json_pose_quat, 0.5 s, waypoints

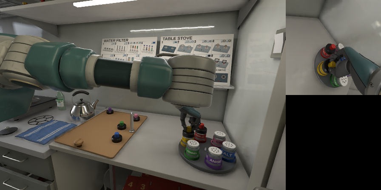R 479 -529 967, -1 0 -100, 41 -91 0, 16, tips 15 32 124, 24 62 125, 6 63 125, -11 43 56, -22 42 51. Base. Camera -174 -502 1303, 92 29 -27, 31 -95 0
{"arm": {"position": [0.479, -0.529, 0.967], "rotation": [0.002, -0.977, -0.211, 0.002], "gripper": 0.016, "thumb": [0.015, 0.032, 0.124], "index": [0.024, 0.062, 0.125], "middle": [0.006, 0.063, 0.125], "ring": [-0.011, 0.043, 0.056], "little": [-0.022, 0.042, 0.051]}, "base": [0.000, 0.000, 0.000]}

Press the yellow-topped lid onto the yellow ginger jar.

{"arm": {"position": [0.477, -0.529, 0.949], "rotation": [0.001, -0.978, -0.211, 0.001], "gripper": 0.001, "thumb": [0.018, 0.052, 0.117], "index": [0.022, 0.053, 0.122], "middle": [0.006, 0.054, 0.121], "ring": [-0.011, 0.043, 0.055], "little": [-0.021, 0.042, 0.051]}}
